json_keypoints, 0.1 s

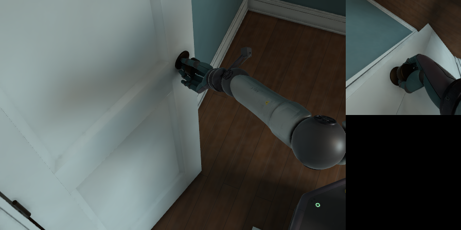R 471 -561 961, 51 -86 -2, -19 -10 -98, 19, tips 13 28 122, 22 67 124, 4 57 123, -12 60 122, -28 88 110. Camera 706 208 1969, -11 -52 -85, -94 34 -8
{"arm": {"points": [409.8, -458.3, 962.5, 475.2, -559.3, 979.5, 467.6, -563.2, 941.7], "thumb": [13.0, 28.3, 122.1], "index": [21.8, 66.8, 124.0], "middle": [4.1, 57.2, 122.6], "ring": [-12.1, 59.8, 121.6], "little": [-27.9, 87.5, 109.8]}}

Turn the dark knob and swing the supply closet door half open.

{"arm": {"points": [390.4, -388.7, 961.3, 439.8, -498.1, 972.7, 438.6, -498.6, 949.0], "thumb": [9.7, 60.1, 109.1], "index": [20.0, 45.9, 117.9], "middle": [5.1, 49.9, 119.6], "ring": [-12.2, 59.7, 121.7], "little": [-28.0, 88.5, 109.8]}}
